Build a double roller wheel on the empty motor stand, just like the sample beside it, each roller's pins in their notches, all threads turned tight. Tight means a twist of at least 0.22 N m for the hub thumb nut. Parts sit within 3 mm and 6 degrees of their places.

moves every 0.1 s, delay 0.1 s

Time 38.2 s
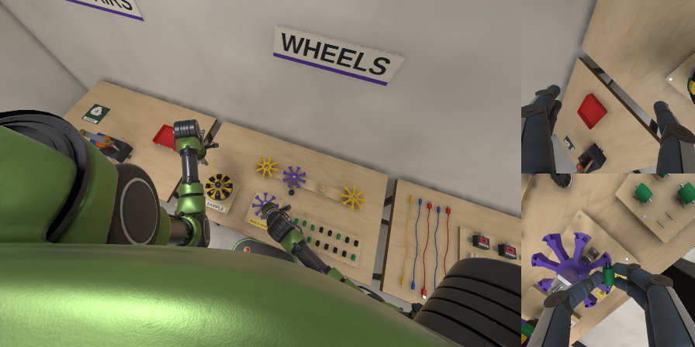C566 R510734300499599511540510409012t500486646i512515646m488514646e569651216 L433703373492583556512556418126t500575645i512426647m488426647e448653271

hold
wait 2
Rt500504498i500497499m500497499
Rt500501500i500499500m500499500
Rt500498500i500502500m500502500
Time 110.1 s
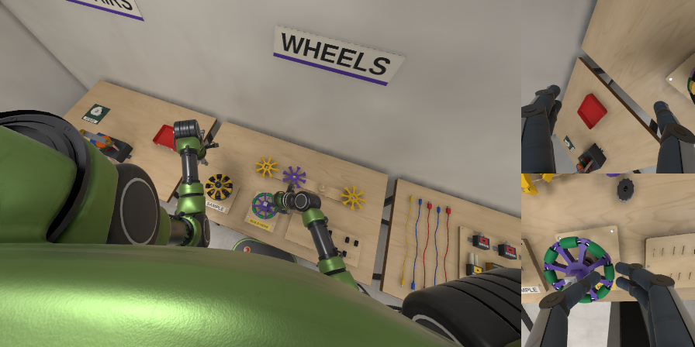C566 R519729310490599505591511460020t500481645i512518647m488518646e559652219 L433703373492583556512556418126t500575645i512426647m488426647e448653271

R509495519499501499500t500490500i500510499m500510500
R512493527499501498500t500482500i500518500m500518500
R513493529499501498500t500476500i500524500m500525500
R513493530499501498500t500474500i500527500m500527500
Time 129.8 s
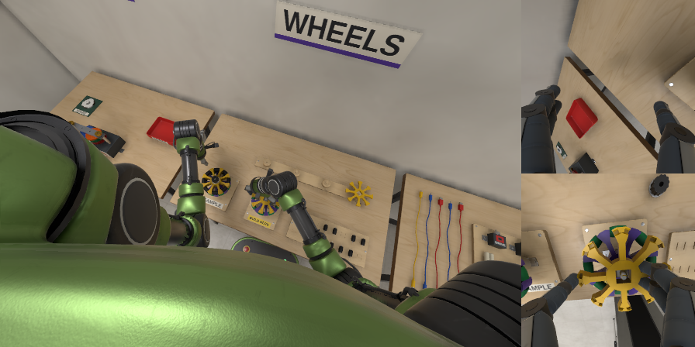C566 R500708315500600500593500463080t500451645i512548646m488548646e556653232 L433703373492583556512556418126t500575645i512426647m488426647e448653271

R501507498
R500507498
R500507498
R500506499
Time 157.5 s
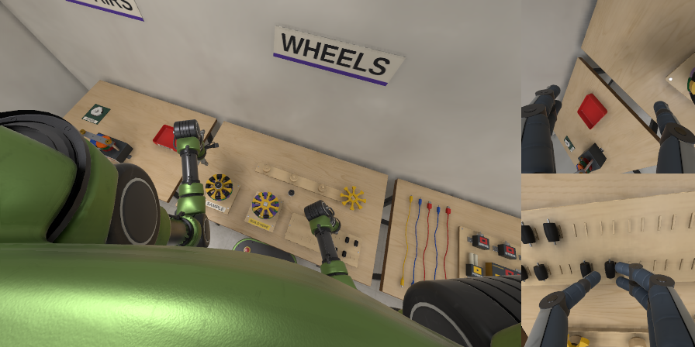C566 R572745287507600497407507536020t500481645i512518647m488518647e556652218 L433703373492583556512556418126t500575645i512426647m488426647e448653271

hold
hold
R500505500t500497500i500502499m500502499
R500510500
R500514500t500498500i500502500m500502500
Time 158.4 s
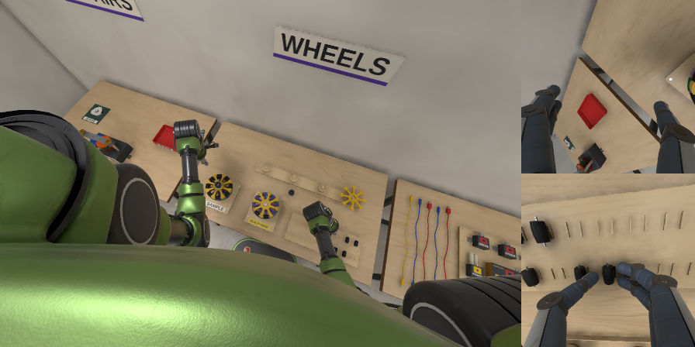C566 R572750288507600497407507536025t500478645i512521647m488520647e556653220 L433703373492583555512556418126t500575645i512426647m488426647e448653271

hold
Rt500504500i500495500m500495500
Rt500505500
Rt500505500i500494500m500494500
Rt500505500i500494500m500494500
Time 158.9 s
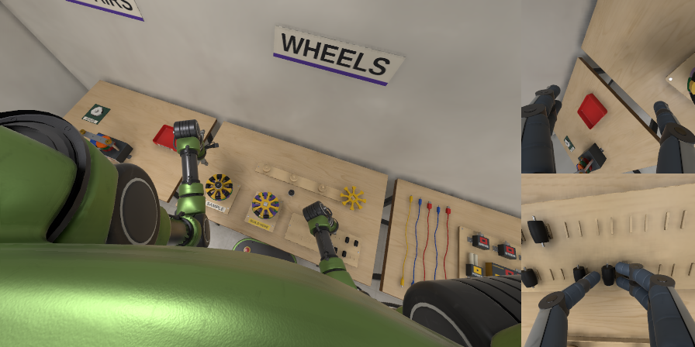C566 R572750288507600497407507536019t500481646i512517647m488517647e556653221 L433703373492583556512556418126t500575645i512426647m488426647e448653271

Rt500505500i500494500m500494500
Rt500501499i500499499m500499499
Rt500504498i500497498m500497498
Rt500508496i500495497m500495497
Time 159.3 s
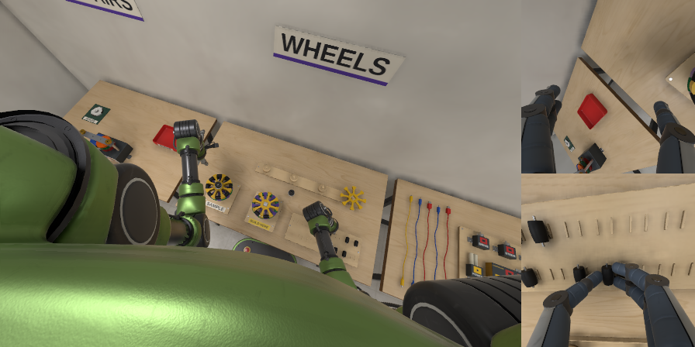C566 R572750288507600497407507536013t500484646i512514647m488514647e556653221 L433703373492583556512556418126t500575645i512426647m488426647e448653271

R500498500t500509497i500493498m500493498
R497487501
R490475502500499501500t500508497
R473468508499496501500
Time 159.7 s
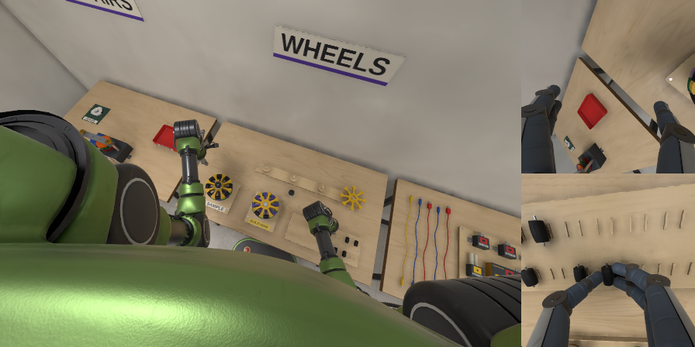C566 R572749288507600497407507536012t500485645i512514647m488513647e556653220 L433703373492583556512556418126t500575645i512426647m488426647e448653271

R455467514497494502500
R441467519496492503500
R435468521496491505500
R434468521497491510500
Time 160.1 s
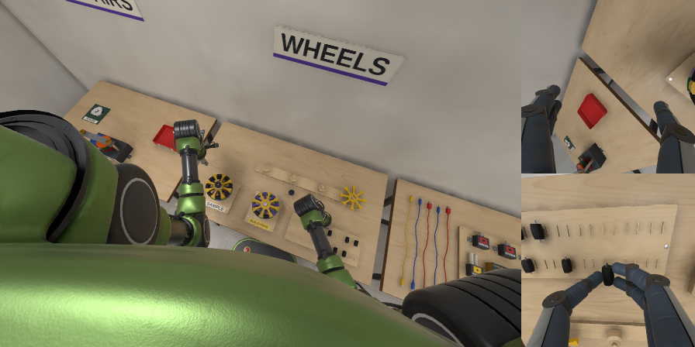C566 R559738292505600495405506530011t500485645i512514647m488513647e558653222 L433703373492583556512556418126t500575645i512426647m488426647e448653271

R434468521498491515500
R435468520498491519500
R435469520498490520500
R434472521498490518500
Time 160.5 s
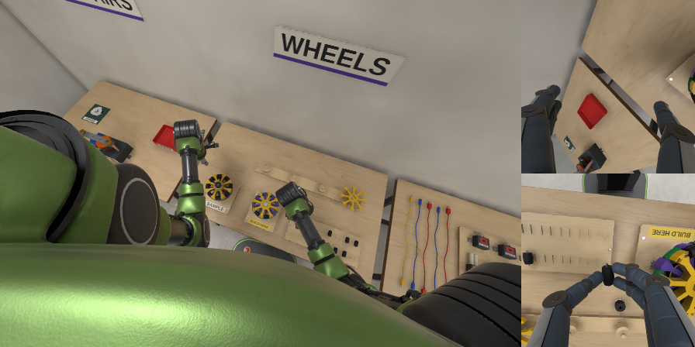C566 R536727299492599492402493519011t500485645i512514647m488513647e557653229 L433703373492583555512556418126t500575645i512426647m488426647e448653270

R433477522497489515500
R431487523495489510500
R431497523495489504500
R437507520495491493500
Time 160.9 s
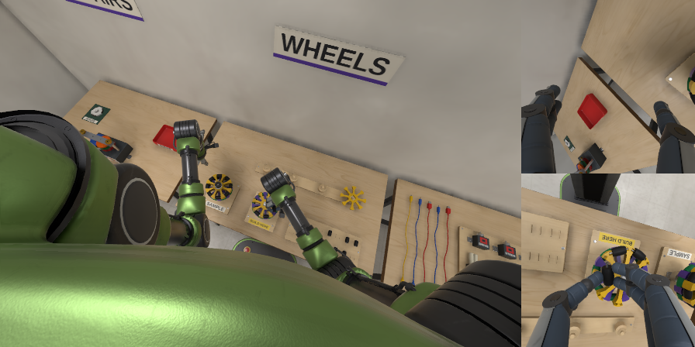C566 R511719307475596487403476507011t500485645i512514647m488513647e550653241 L433703373492583556512556418126t500575645i512426647m488426647e448653271

R447513516496492484500
R465515509498495480500
R482514504500497482500
R495510499500499489500
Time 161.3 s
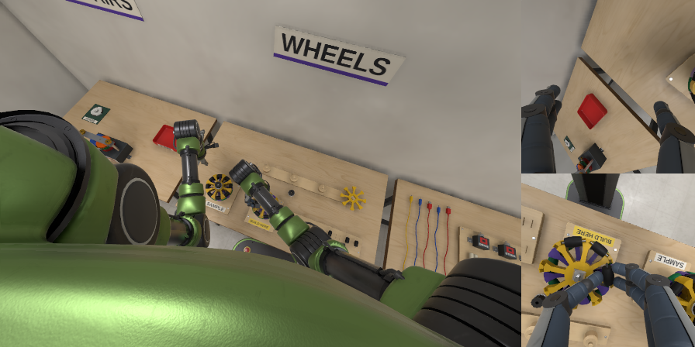C566 R492723313491597479401490498011t500485645i512514647m488513647e533646259 L433703372492583555512556418126t500575645i512426647m488426647e448653270

R500505499500500495500
hold
hold
hold
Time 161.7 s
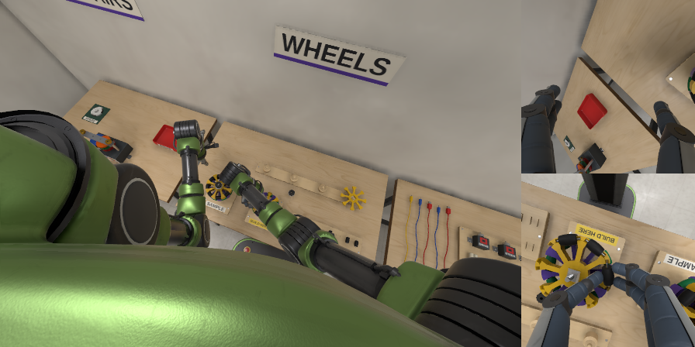C566 R491725314501598479400500497011t500485645i512514647m488513647e528643264 L434703372492583556512556418126t500575645i512426647m488426647e449653270

hold
R500500498
R500501497501499500500
R501503497
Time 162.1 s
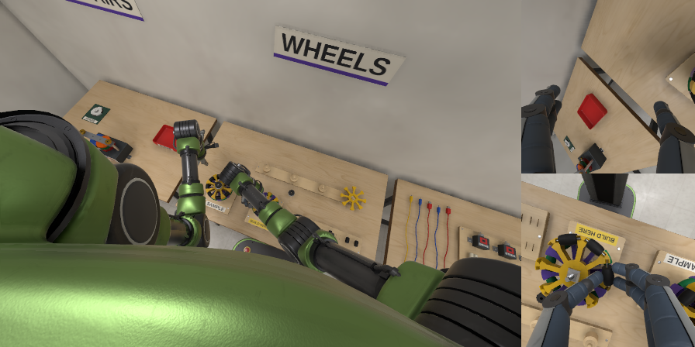C566 R491725314501598479400500497011t500485645i512514647m488513647e527643263 L433703372492583555512556418126t500575645i512426647m488426647e449653270

R501503498
R501503500
R500503501
R500503500504500500500
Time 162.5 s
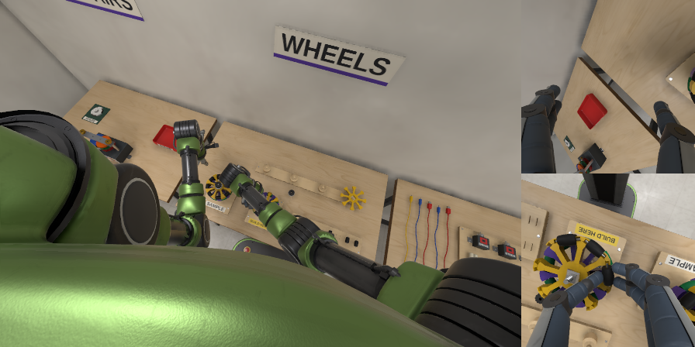C566 R491726313501598480400500496011t500485645i512514647m488513647e527643263 L433703372492583556512556418126t500575645i512426647m488426647e448653270

R501503498508500501500
R501503496511500501500
R501503495512500501500
R501503495512500500500
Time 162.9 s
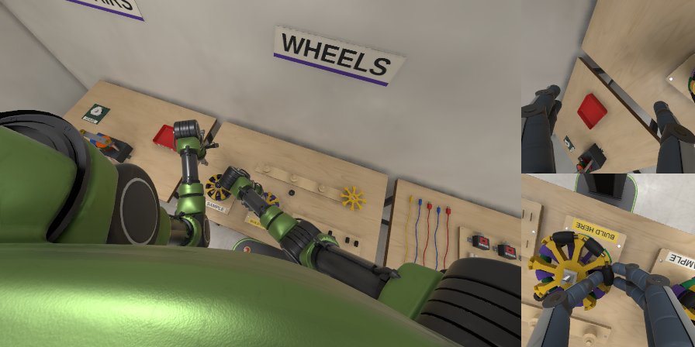C566 R491728313500599487400500497011t500485645i512514647m488513647e529645260 L433703372492583555512556418126t500575645i512426647m488426647e449653270

R501503496511500500500
hold
hold
hold
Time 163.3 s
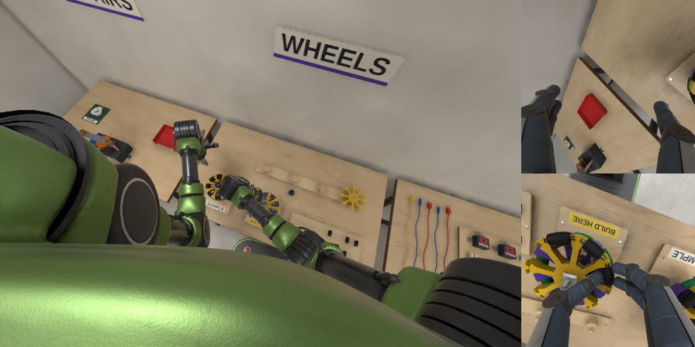C566 R491729313500600500400500497011t500485645i512514647m488513647e532647255 L433703373492583556512556418126t500575645i512426647m488426647e448653271

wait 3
R501499498
hold
R501499498t500507498i500493497m500493497
hold
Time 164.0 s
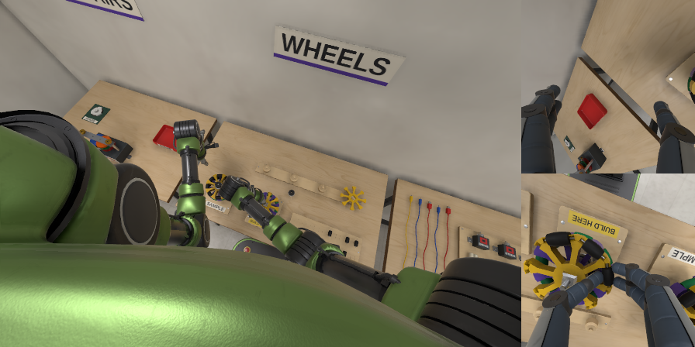C566 R491729313500600500400500497011t500485645i512514647m488513647e532647254 L433703373492583556512556418126t500575645i512426647m488426647e448653270

hold
Rt500505498i500495498m500495498
Rt500502499i500499499m500498499
Rt500499500i500501500m500501500
Rt500498500i500502500m500502500
Rt500497500i500503500m500503500
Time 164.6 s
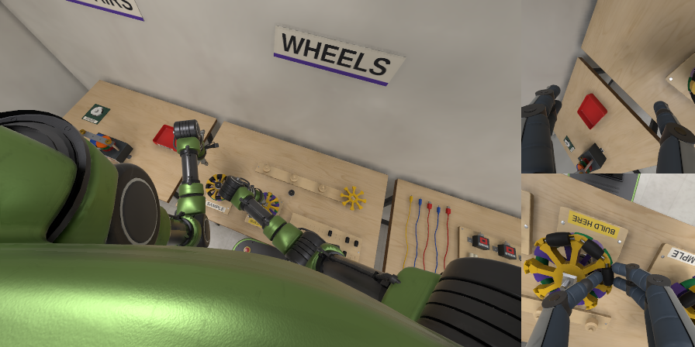C566 R491729313500600500400500497013t500484645i512514646m488514647e532647254 L433703372492583555512556418126t500575645i512426647m488426647e448653270

Ri500503500m500503500
Rt500499500i500503500m500503500
hold
R501498499500500501500
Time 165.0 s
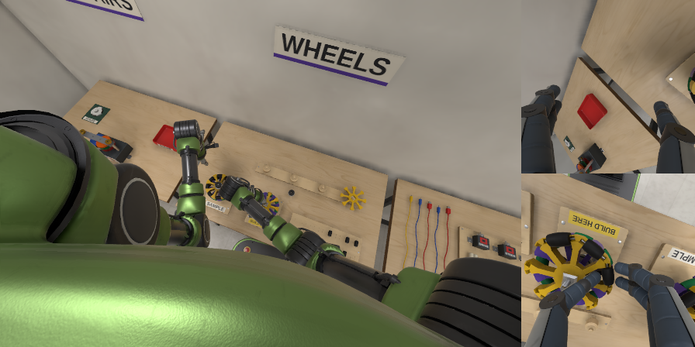C566 R491729313500600500400500497020t500481645i512518647m488517647e532647254 L433703372492583555512556418126t500575645i512426647m488426647e448653270

R503489498500500504500
R508479497500501508500
R525471491500503511500
R543471485500505512500
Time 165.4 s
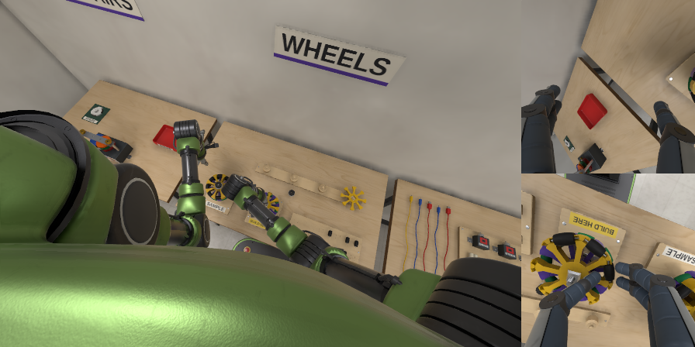C566 R493725312494600500400494497020t500481645i512518647m488518647e536649252 L434703372492583555512556418126t500575645i512426647m488426647e449653270

R558476480500507509500
R564484478501508505500
R566495477500509500500
R566505477500509497500
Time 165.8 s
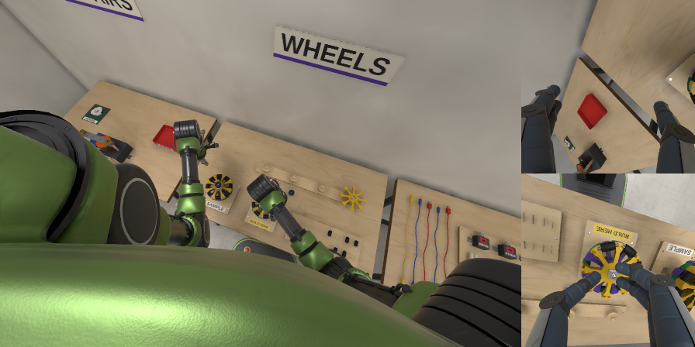C566 R511717306484599501401484505020t500481645i512518647m488518647e551653238 L433703373492583556512556418126t500575645i512426647m488426647e448653271

R564514478499509493500
R563520479499509490500
R562523479498509489500
R562525478498508490500
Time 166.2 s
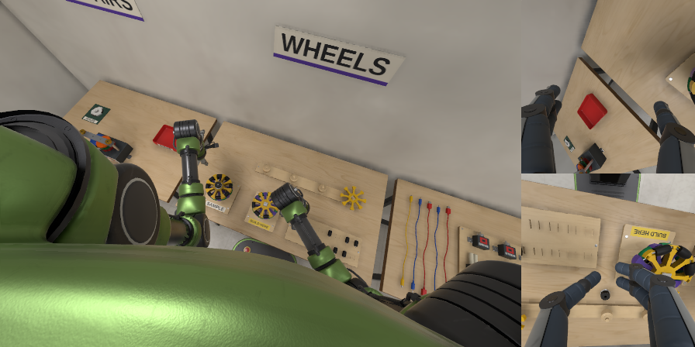C566 R534722299492600501402492517020t500481645i512518647m488518647e559653225 L433703373492583556512556418126t500575645i512426647m488426647e448653271

R563525478499508493500
R563526478500508496500
R563525479500509498500
R562525479500508499500
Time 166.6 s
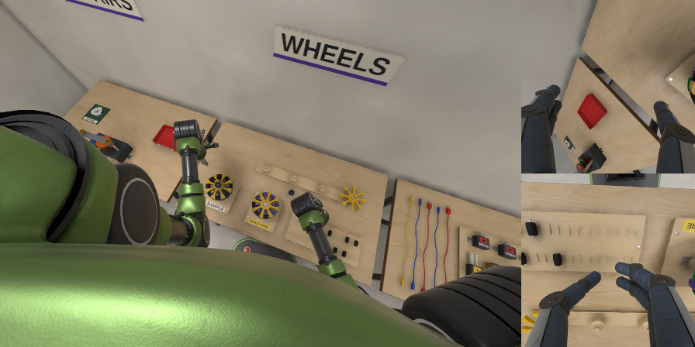C566 R557731292499600500404499526020t500481645i512518647m488518647e560652217 L433703373492583556512556418126t500575645i512426647m488426647e448653271

R561525479500508499500
R556524481501507499500
R542524485501506499500
R526523490
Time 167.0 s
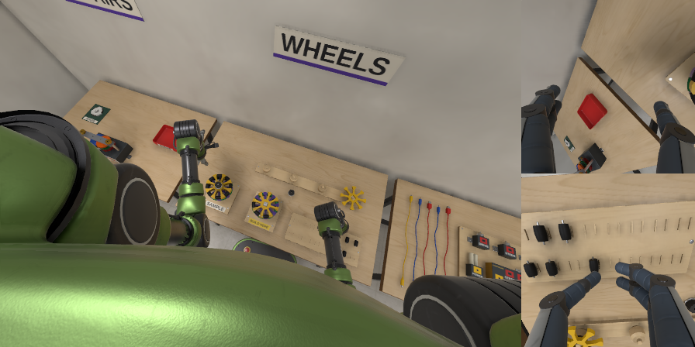C566 R577740285499600500407499536020t500481645i512518647m488518647e554651212 L433703373492583556512556418126t500575645i512426647m488426647e448653271

R512516496
R505507498
hold
hold
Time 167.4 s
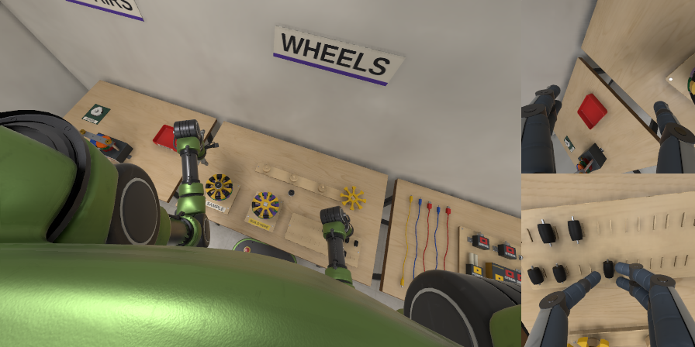C566 R582745283500600500407500537020t500481645i512518647m488518647e552651213 L433703373492583556512556418126t500575645i512426647m488426647e448653271

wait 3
R500500500
R499500501
R499500500
hold
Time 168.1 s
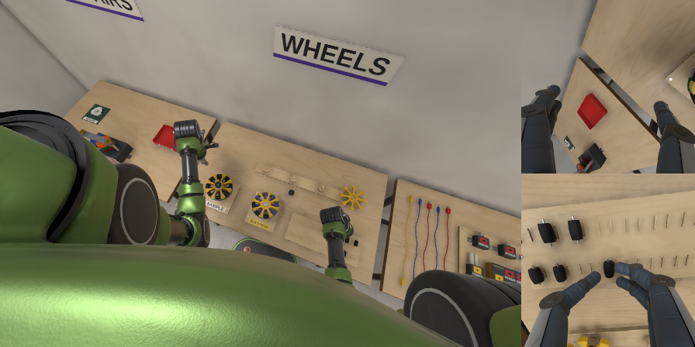C566 R582745284500600500407500537020t500481645i512518647m488518647e552651213 L433703373492583556512556418126t500575645i512426647m488426647e448653271

R500500499
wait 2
R500505499t500497500i500502500m500502500
R500511499500499500500
R500515500
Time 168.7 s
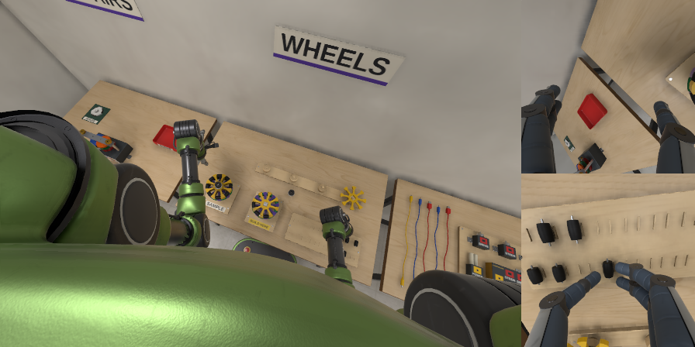C566 R582745284500600500407500537021t500481645i512519647m488519647e552651214 L433703373492583556512556418126t500575645i512426647m488426647e448653271

R501514500
R500509499
hold
hold
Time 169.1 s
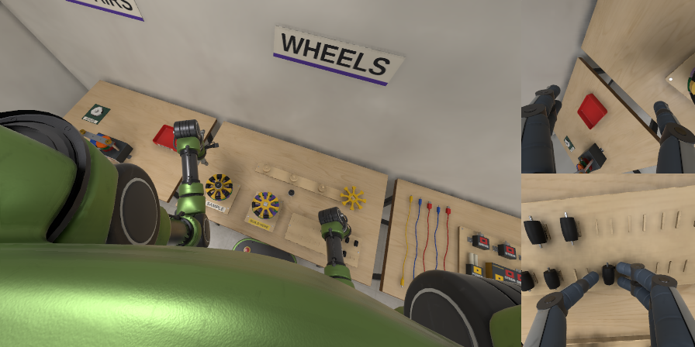C566 R582750284500600500407500537025t500478645i512520647m488520647e553652216 L433703373492583556512556418126t500575645i512426647m488426647e448653271

hold
Rt500504500i500496500m500496500
Rt500505500i500495500m500495500
Rt500505500i500495500m500495500
Rt500505500i500495500m500495500
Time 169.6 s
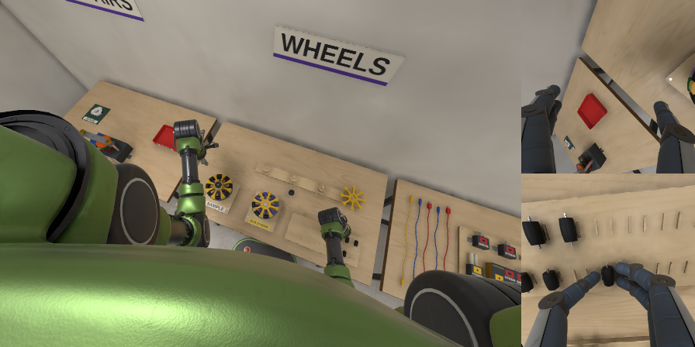C566 R582750284500600500407500537020t500481646i512518647m488517647e553652216 L433703373492583556512556418126t500575645i512426647m488426647e448653271

Rt500505500i500495500m500495500
Rt500500499i500498500m500499500
Rt500503499i500498499m500497499
Rt500507497i500495498m500495498
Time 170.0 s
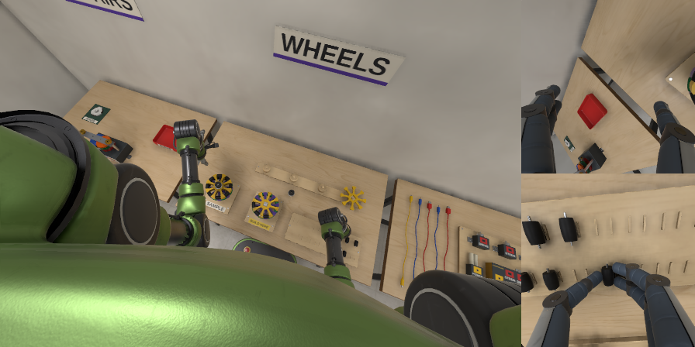C566 R582750284500600500407500537014t500483646i512514647m488514647e553652216 L433703373492583556512556418126t500575645i512426647m488426647e448653271

R500498500t500510496i500494497m500493497
R498488501
R492476503500501501500i500493497m500493497
R476469510499504502500t500508497
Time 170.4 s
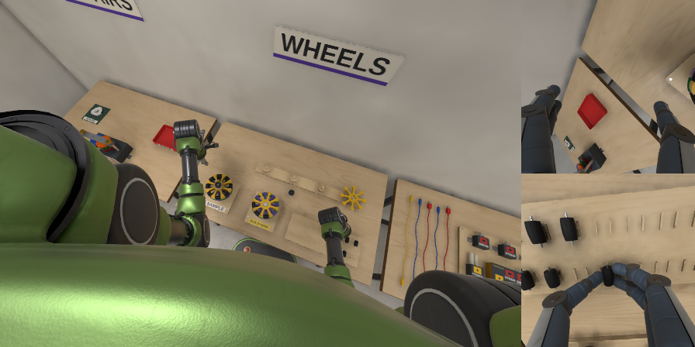C566 R582748284500600500407500537012t500485645i512514646m488514647e553652215 L433703373492583556512556418126t500575645i512426647m488426647e448653271

R459468518498506504500
R447469524498508505500
R442469527498508507500
R440469528500508510500
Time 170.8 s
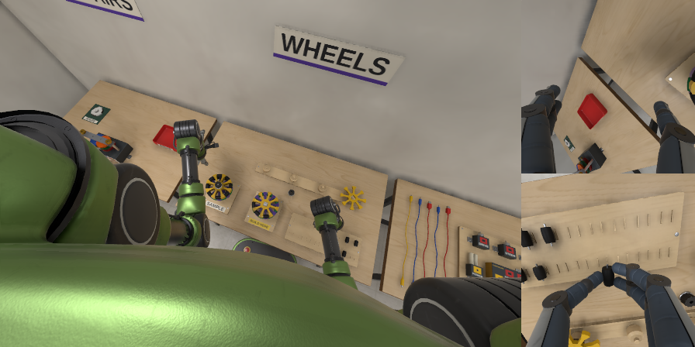C566 R568737291496600499410497543012t500485645i512514646m488514647e555652217 L433703373492583556512556418126t500575645i512426647m488426647e448653271

R439469527501508513500
R439470526504508517500
R440470526506508520500
R440471526507508520500
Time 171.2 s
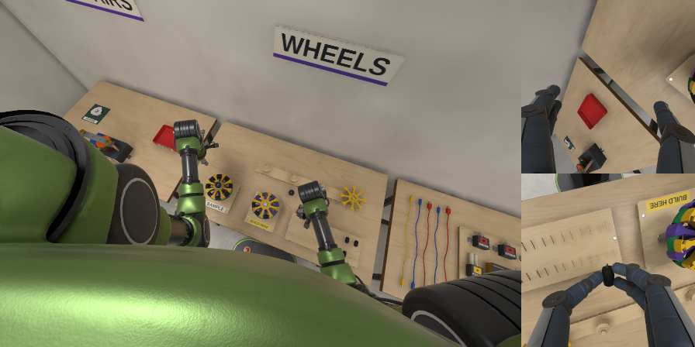C566 R546727300481598502416482551012t500485645i512514646m488514647e557653223 L433703373492583555512556418126t500575645i512426647m488426647e448653271

R440472527506508518500
R438476528505508514500
R437482528503508511500
R435493529500508508500
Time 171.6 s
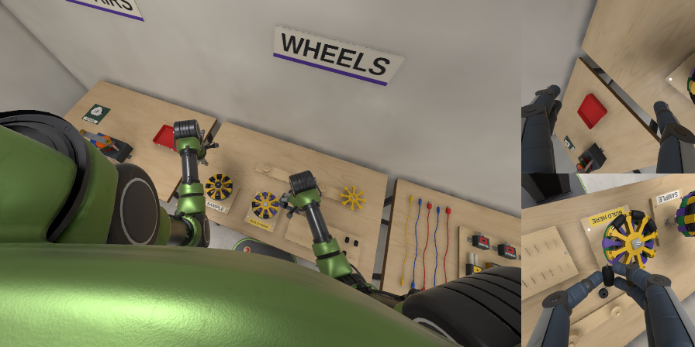C566 R524717310463592512427463557012t500485645i512514646m488514647e556653229 L433703373492583556512556418126t500575645i512426647m488426647e448653271

R435504529498507506500
R439514527494507501500
R448520524490506496500
R465521516488504492500
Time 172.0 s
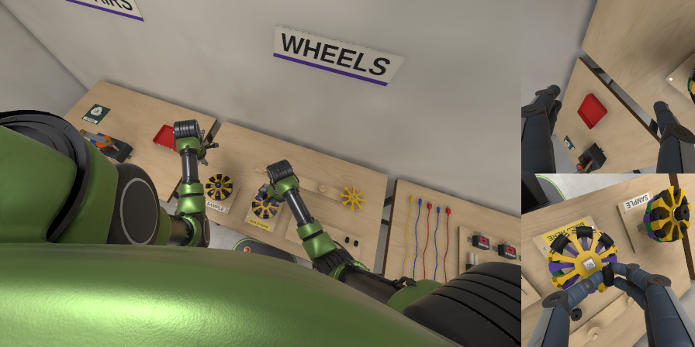C566 R502719320460591512434462565012t500485645i512514646m488514647e550652244 L433703373492583556512556418126t500575645i512426647m488426647e448653271

R482518508489502491500
R494511502493501493500
hold
hold
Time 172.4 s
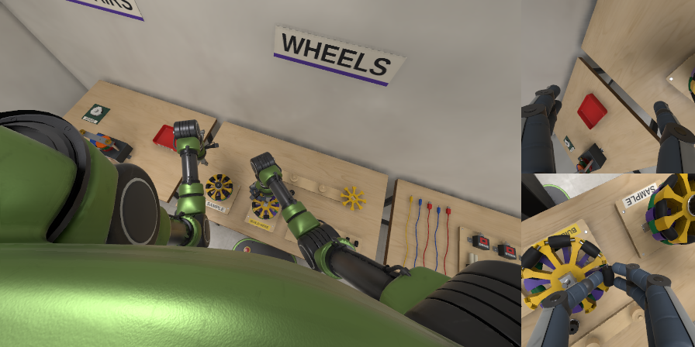C566 R496725323469595502433477570012t500485645i512514646m488514647e541648259 L433704372492583555512556418126t500575645i512426647m488426647e449653270

hold
hold
hold
R500500499500499501500
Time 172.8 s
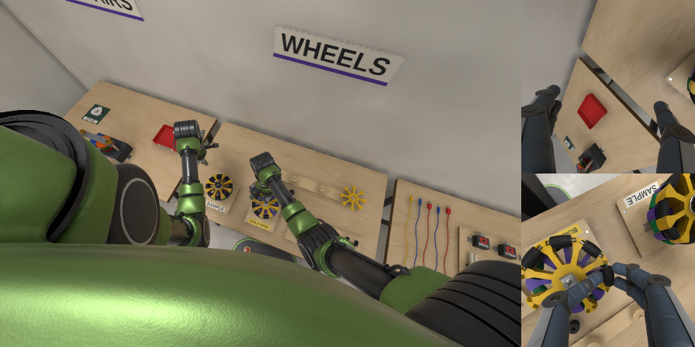C566 R496725323470595501433477570012t500485645i512514646m488514647e540647261 L433703372492583556512556418126t500575645i512426647m488426647e448653270

R500502499
R501503498499498500500
R501503499498499498500
R501502500498499498500
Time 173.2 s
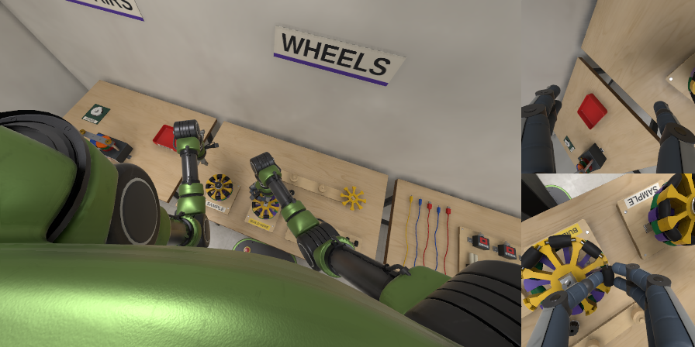C566 R496726323469595500432478569012t500485645i512514646m488514647e540647261 L433703372492583556512556418126t500575645i512426647m488426647e448653270

R501502501499499497500
R501503500501499495500
R500503498504500493500
R498503497506500491500
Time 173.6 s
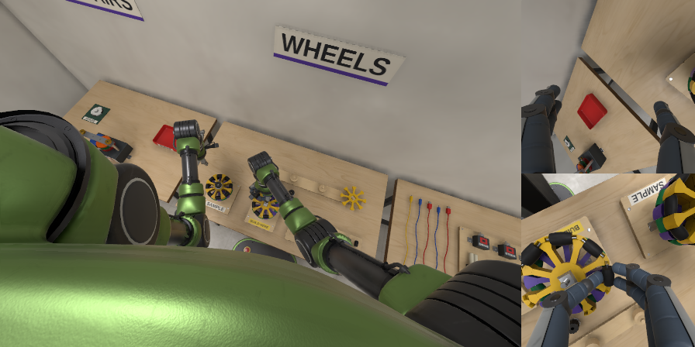C566 R496728323474597499430482569012t500485645i512514646m488514647e538646263 L433703372492583555512556418126t500575645i512426647m488426647e448653270

R498503496507500490500
R498503497507500490500
R499502498506500491500
R499501498504500494500
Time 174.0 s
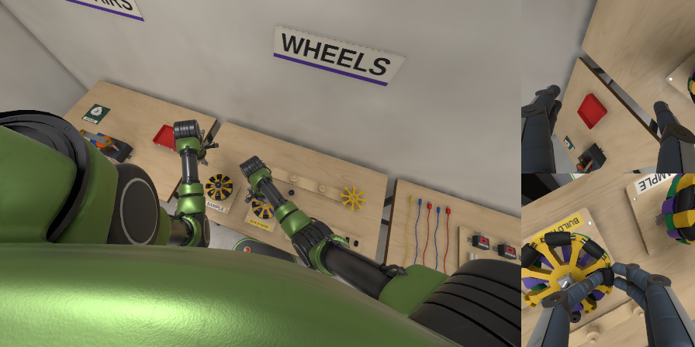C566 R495729323486599507428485568012t500485645i512514646m488514647e536646262 L433703372492583556512556418126t500575645i512426647m488426647e448653270

R500500499
hold
hold
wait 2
R501500498
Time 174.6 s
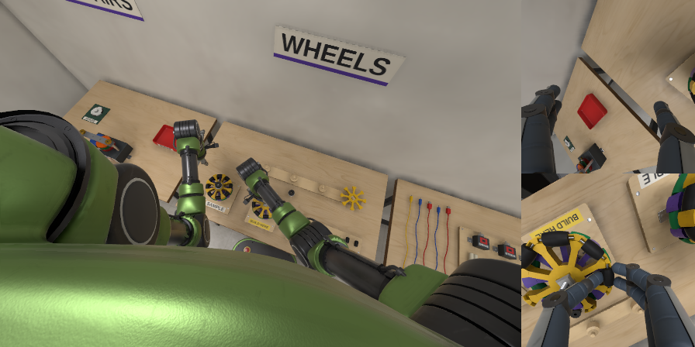C566 R495729323489599509427486567012t500485645i512514646m488514647e535646261 L433703372492583556512556418126t500575645i512426647m488426647e448653270

Rt500507498m500492497
hold
hold
Rt500504499i500496499m500496499
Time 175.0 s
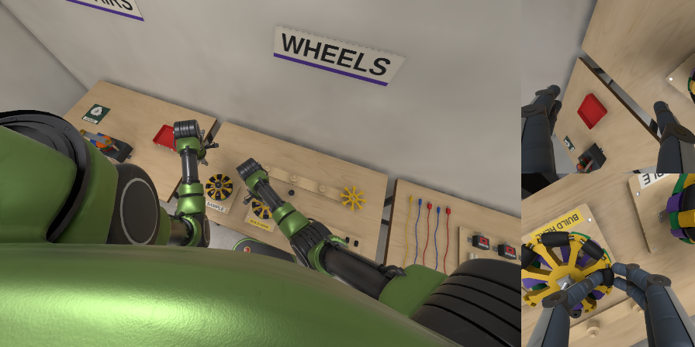C566 R495729323489599509427486567012t500485645i512514646m488514646e535646261 L433703372492583555512556418126t500575645i512426647m488426647e448653270

Rt500500499i500500501m500501500
Rt500499500i500502500m500502500
Rt500497500i500503500m500503500
Rt500498500
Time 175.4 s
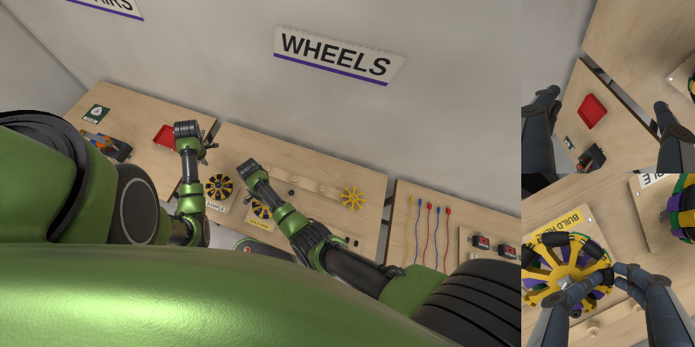C566 R495729323489599509427486567015t500484645i512516647m488516647e535646261 L433703372492583555512556418126t500575645i512426647m488426647e448653270

hold
Rm500501500
Rm500501500
R501496498502500502500
R502489498507500507500
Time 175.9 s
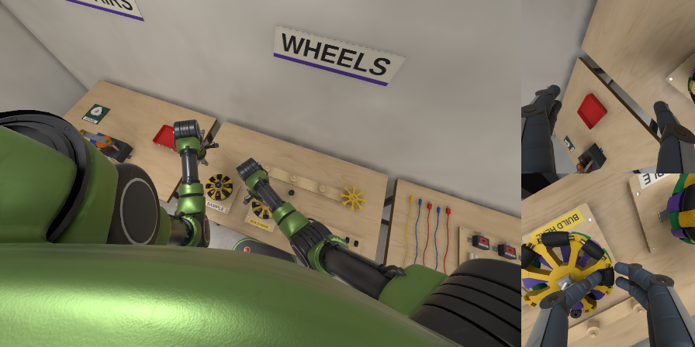C566 R495729323489599509427486567018t500482645i512517647m488518647e535646261 L433703372492583555512556418126t500575645i512426647m488426647e448653270

R509479493511499511500t500499500
R521468485513497514500i500501500
R536464475511496512500
R549468467507495508500
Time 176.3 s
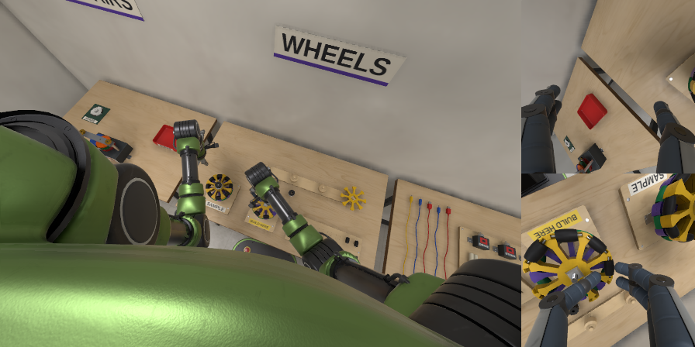C566 R499722320476595521429469563020t500481645i512518647m488518647e544651250 L433703372492583555512556418126t500575645i512426647m488426647e449653270

R557478462503494504500
R561488460500493500500
R562495460498492498500
R562498460497492495500
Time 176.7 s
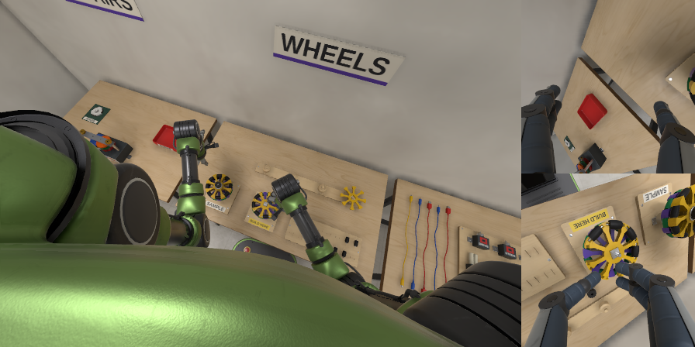C566 R518714308470593522426463557020t500481645i512518647m488518647e557653229 L433703373492583556512556418126t500575645i512426647m488426647e448653271

R562502459496493493500
R562507459495493491500
R561514459493493488500
R559520461491493484500
